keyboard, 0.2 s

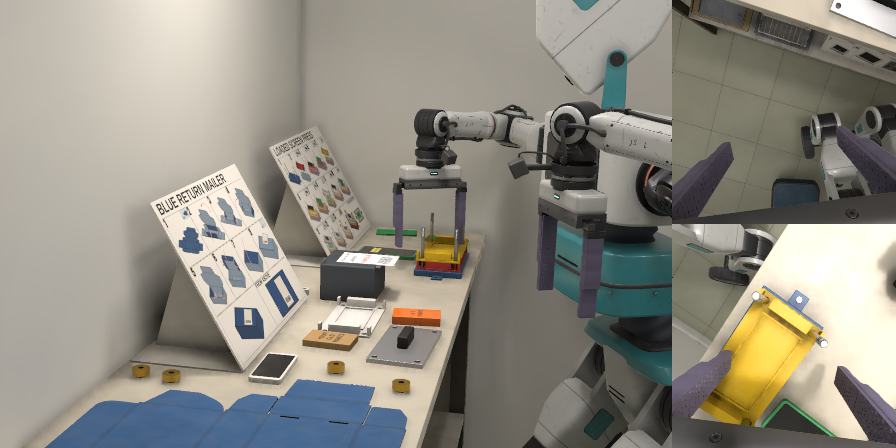R 213 496 2029, 1 100 -3, -97 0 -23, 127. L 350 413 1354, 0 100 0, -22 0 98, 128. Base. Camera 561, 0 22 97, 100 -1 0

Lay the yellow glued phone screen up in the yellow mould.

R> a20 s10 k1 q16
